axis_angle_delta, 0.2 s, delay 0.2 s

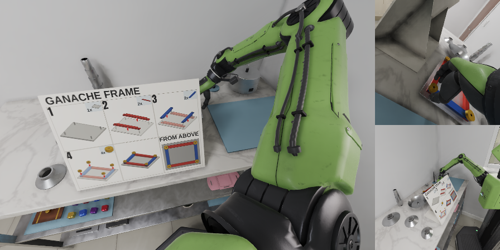R 479 -395 52, -2 5 -100, 43 90 4, 38, tips 15 20 124, 24 73 126, 6 73 126, -10 40 66. Base. Head -38 48. Camera 112 -49 493, 53 -41 -74, -62 -79 0

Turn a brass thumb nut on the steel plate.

position: 2.5 -1.5 2.0; rotation: -0.55 0.18 -0.81 6.6; gripper: 4.1; thumb: 0.0 -0.2 0.0; index: 0.0 0.2 0.0; middle: 0.0 0.2 0.0; ring: 0.0 0.0 0.0
base: 0.0 0.0 0.0
